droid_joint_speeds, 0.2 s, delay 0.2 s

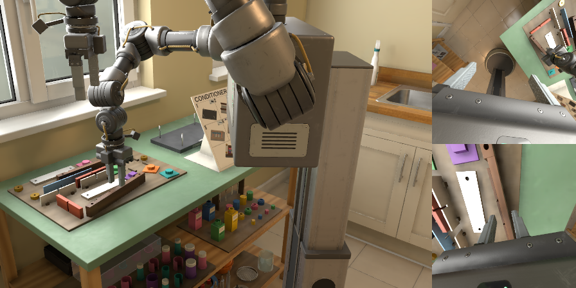R joints 89 30 -123 104 -58 -8 101, 474 -242 72, 0 0 -100, -87 49 0, 33. L joints 150 -3 -135 104 -29 48 -160, 456 35 451, 0 0 -100, 0 -100 0, 110. Torso joints 871. Base. Camera 195 936 693, -3 -92 -38, -100 2 2

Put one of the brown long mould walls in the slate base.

[-0.15, -0.04, -0.02, -0.15, 0.09, -0.06, -0.10, 0.70, 0.00, 0.00, 0.00, 0.01, 0.00, 0.00, 0.00, 0.00, 0.000, 0.000, 0.000, 0.00]
